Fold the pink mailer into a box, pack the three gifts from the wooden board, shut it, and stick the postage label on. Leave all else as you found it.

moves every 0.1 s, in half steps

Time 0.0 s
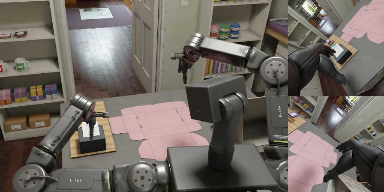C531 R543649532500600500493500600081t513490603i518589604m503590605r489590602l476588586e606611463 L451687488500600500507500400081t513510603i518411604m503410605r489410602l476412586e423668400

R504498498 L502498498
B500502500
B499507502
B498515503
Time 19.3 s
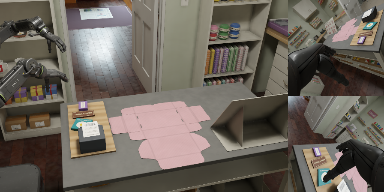C531 R394685573514598516565479573081t513490603i518589604m503590605r489590602l476588586e340668486 L369685678519598493409520536081t513510603i518411604m503410605r489410602l476412586e282669732

B501521472
B502525465
B503529459
B503534453
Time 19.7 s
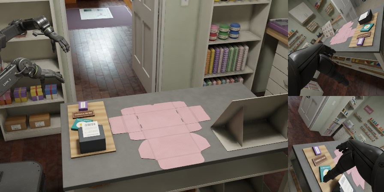C531 R389685572515598514572479566081t513490603i518589604m503590605r489590602l476588586e327668490 L375685678518598491413520545081t513510603i518411604m503410605r489410602l476412586e294669741

B504538447
B504541442
B505545438
B505548433
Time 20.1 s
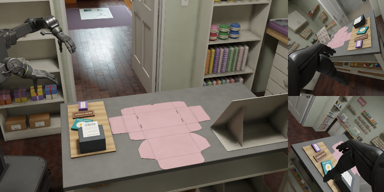C531 R381685570517598512582479553081t513490603i518589604m503590605r489590602l476588586e305668500 L385685677516598488422520559081t513510603i518411604m503410605r489410602l476412586e316669753

B506551428
B506554425
B507556422
B507558419
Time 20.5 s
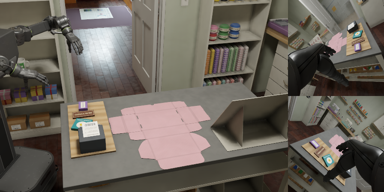C531 R370685570520598507592479534081t513490603i518589604m503590605r489590602l476588586e281668518 L398685673513598484437520575081t513510603i518411604m503410605r489410602l476412586e347669762

B507559417
B507560416
B508561415
B508561415
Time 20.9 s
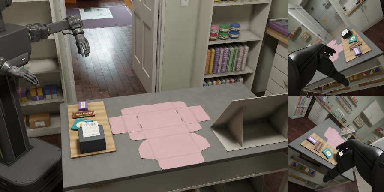C531 R358685573521598502597479510081t513490603i518589604m503590605r489590602l476588586e259668545 L411685666509598482458520589081t513510603i518411604m503410605r489410602l476412586e384669765

B508561415
B508560415
B508559417
B507558419
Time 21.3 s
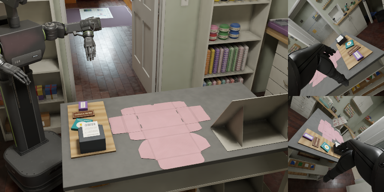C531 R347685578521598497597479485081t513490603i518589604m503590605r489590602l476588586e244668576 L422685655504598480482520596081t513510603i518411604m503410605r489410602l476412586e420669757

B507557421
B506554424
B506552428
B505549432
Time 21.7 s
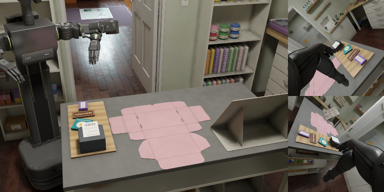C531 R339685586519598492591479463081t513490603i518589604m503590605r489590602l476588586e238668607 L429685643499598480504520598081t513510603i518411604m503410605r489410602l476412586e451669744

B505546436
B505542441
B504538446
B503534452
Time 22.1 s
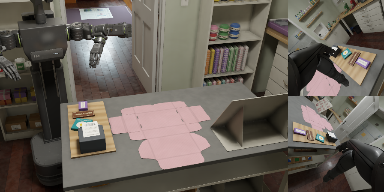C531 R334685593517598489582479447081t513490603i518589604m503590605r489590602l476588586e238668632 L433685633495598480522520595081t513510603i518411604m503410605r489410602l476412586e472669728

B502531458
B502526464
B502521470
B502516477
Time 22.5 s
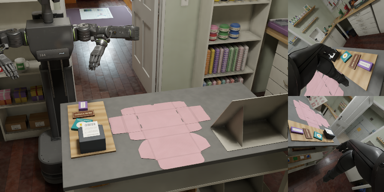C531 R331685598516598487576479439081t513490603i518589604m503590605r489590602l476588586e240668647 L434685627493598481532521592081t513510603i518411604m503410605r489410602l476412586e484669716

B501512484
B500507491
B500503497
B501505500
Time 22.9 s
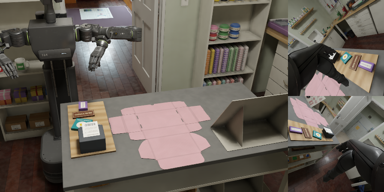C531 R330685599516598486574479436081t513490603i518589604m503590605r489590602l476588586e241668652 L435685625492598481535520591081t513510603i518411604m503410605r489410602l476412586e487669713

B503512500
B504521500
B506528500
B508535500
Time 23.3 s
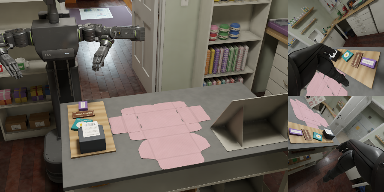C531 R338685599516598487574479436081t513490603i518589604m503590605r489590602l476588586e250668651 L442685625493598481535520591081t513510603i518411604m503410605r489410602l476412586e495669713

B509541500
B510547500
B511553500
B512558500
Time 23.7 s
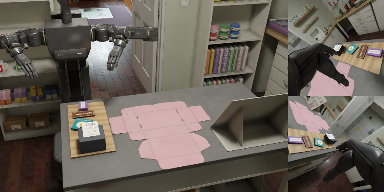C531 R358685599516598487574479436081t513490603i518589604m503590605r489590602l476588586e270668652 L462685625493598481535520591081t513510603i518411604m503410605r489410602l476412586e515669713

B513562500
B514565501
B515567501
B515569500
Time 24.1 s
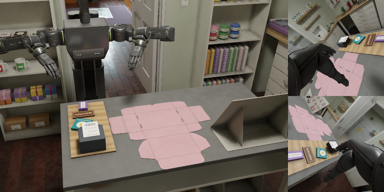C531 R387685600516598487574479436081t513490603i518589604m503590605r489590602l476588586e298668653 L491685626493598481535520591081t513510603i518411604m503410605r489410602l476412586e544669715

B515570500
B515570500
L500498504 B515569500
B514567500
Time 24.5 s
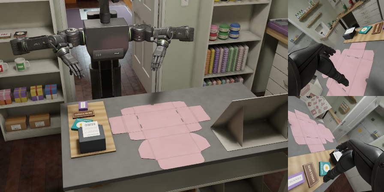C531 R418685601516598487574479436081t513490603i518589604m503590605r489590602l476588586e329668654 L522685627493598481535520591081t513510603i518411604m503410605r489410602l476412586e575669716

B514564500
B513561500
B512557500
B511553500
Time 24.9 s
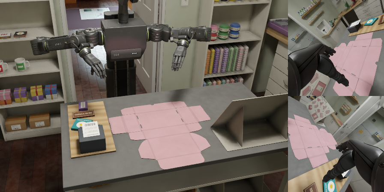C531 R445685602516598487574479436081t513490603i518589604m503590605r489590602l476588586e356668655 L549685628492598481535520591081t513510603i518411604m503410605r489410602l476412586e602669717

B511547500
B509541500
B507534500
B506527500
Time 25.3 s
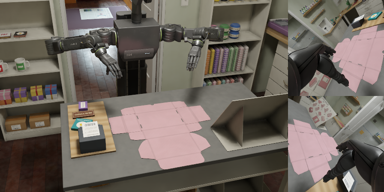C531 R464685603516598487574479436081t513490603i518589604m503590605r489590602l476588586e375668656 L568685629492598481535520591081t513510603i518411604m503410605r489410602l476412586e620669717

B505520500
B503513500
hold
hold
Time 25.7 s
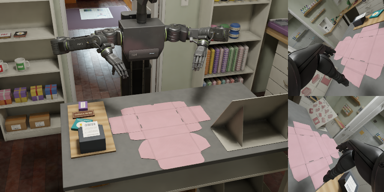C531 R470685603516598487574479436081t513490603i518589604m503590605r489590602l476588586e381668656 L575685629492598481535521591081t513510603i518411604m503410605r489410602l476412586e627669717

hold
hold
hold
hold
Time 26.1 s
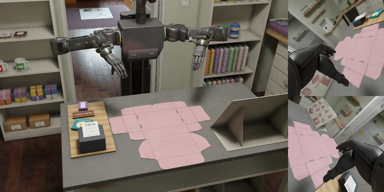C531 R469685603516598487574479436081t513490603i518589604m503590605r489590602l476588586e381668656 L574685629493598481535520591081t513510603i518411604m503410605r489410602l476412586e626669717

R500504502 L500504502
R498516502e500518498 L498516502e500518498
R498534502e500536498 L498532502e500536498
R498550502e500550500 L500550502e500550500
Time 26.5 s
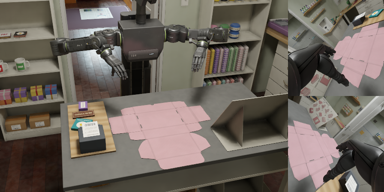C531 R469688603516598487574479436081t513490603i518589604m503590605r489590602l476588586e381670656 L574688629493598481535520591081t513510603i518411604m503410605r489410602l476412586e626671717

R500560502e500554500 L500560502e500554502
R500560502e500554500 L500560502e500554502
R500554502e500554500 L498554502e500554500
R500544502e502550498 L498546502e500552498
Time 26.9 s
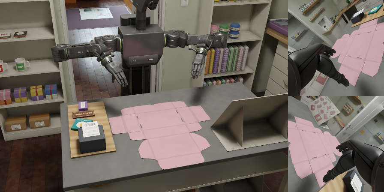C531 R470698603516598487574479436081t513490603i518589604m503590605r489590602l476588586e381680656 L574698629493598481535520591081t513510603i518411604m503410605r489410602l476412586e626681718

R500532502e502544496 L498532502e500544494
hold
hold
R498498502
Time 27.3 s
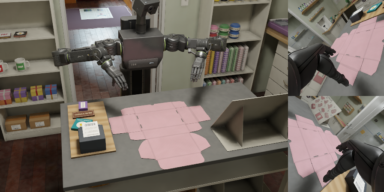C531 R470702603516598487574479436081t513490603i518589604m503590605r489590602l476588586e381685656 L574702629493598481535520591081t513510603i518411604m503410605r489410602l476412586e626686717

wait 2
L500500502
hold
Li499500500m500510501r500506501l500501500
Li497500500m500537490r500528499l501515506
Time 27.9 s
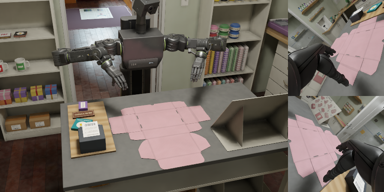C531 R470702603516598487574479436081t513490603i518589604m503590605r489590602l476588586e381685656 L574702629493598481535520591081t513510603i518411604m503412606r489411602l476413586e626686717

Li496500500m501550470r501552479l504541500
Li496500500m502538462r502548457l506553479
Lm502517470r500527459l504538462
Lr500505475l501515465
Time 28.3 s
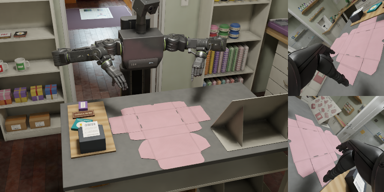C531 R470702603516598487574479436081t513490603i518589604m503590605r489590602l476588586e381685656 L574702629493598481535520591061t513510603i513412604m505462570r491467565l482467569e626686717

Lm500502494r501500491l500500483
Lm500500496r500500496l500499494
Lm500500497r501500498
Ri499500500m500490501r500494501l500499500
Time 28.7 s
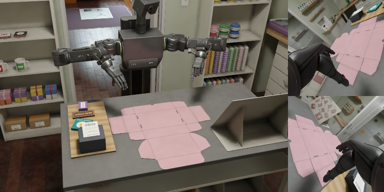C531 R470702603516598487574479436081t513490603i518589604m503589605r489590602l476588586e381685656 L574702629493598481535520591060t513511603i513412604m505463563r491466556l481467551e626686717

Ri497500500m500463490r500472499l501485506 Ll501500499
Ri496500500m501450470r501448478l504459500
Ri496500500m502462462r502453460l506447479
Rm502483470r501474457l504462462
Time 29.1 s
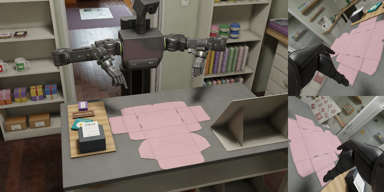C531 R470702603516598487574479436062t513490603i513589604m505539573r491536573l482538578e381685656 L574702629493598481535520591060t513511603i513412604m505463562r492466556l482467550e626686717

Rm501496486l501485465
Rm500498494l500500483
Rm500499496r500500497l500501494
R505510488500494500500t500505501i500495501m500500497l501500498 L501510486500506500500t500495501i500505501
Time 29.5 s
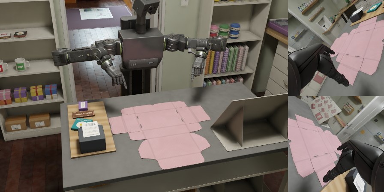C531 R470702603516598487574479436060t513490603i513587604m505536563r491534556l482533551e381685656 L574702629493598481535520591060t513511603i513413604m505463562r492466556l482467550e626686717

R518532454500484500500t500509500i500490496r500500499 L504532452500516500500t500491500i500510496
R532554423500472500500t500511496i500488492 L505554417500526500500t500489496i500512492
R540566402500466500500t500513489i500491488 L508566397500532500500t500487489i500509488
R540572398500464500500t500512490i500494493 L507570391498534500500t500488490i500506493
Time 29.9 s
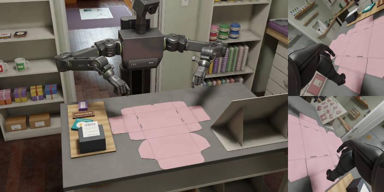C531 R475711590517598490584480449037t513505598i513573596m505537562r491534556l482532551e386689648 L575711615490598483549520585037t513495598i513427596m505463562r492466556l482467550e625691707

R538570403498466498500t500513498i501489499m500500499r500500498l500501498 L507570395498536500500t500486498i501511499m500500498r500500498l500500499
R538568405498466498500t500501497i500498496m500500501r500500499l500500499e575534432 L508568397498536500500t500499497i500502496m499500500r500500499l500500499
R538568403496466498500t500502497i500499499m500499500e587536431 L508568397498534500500t500498497i500501499m499500500l501500500e458538399
R538568401496464500500t501510496i501492497m500500498r500500499l500500499 L509568395498534498500t501491496i501508497m500500499r500500499l500500499e445536394
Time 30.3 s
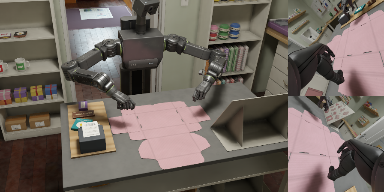C531 R481723572520598494592479468029t513511593i513568594m505536562r492534555l482533550e399696636 L576723596485598486566520573029t513489593i513432594m505463562r492466555l483467550e619699690

R538568401498464500500t500498498i500502498m500500499r500500501l500500501 L509568393496534498500t500502498i500498498m501500501r500500501l500500501e433530387
R536566405498466500500t500501499i500499499l501500500 L508568399496534498500t500499499i500501499m501500500r499500500e420526386
R535562413498468500500t499494498i499506498m500500501l500500501 L508562407498530500500t499506498i499494498m500500501r500500501l500500501e411510387
R532556421496472500500t499496499i499503499m500500501 L507554417498528500500t499504499i499497499
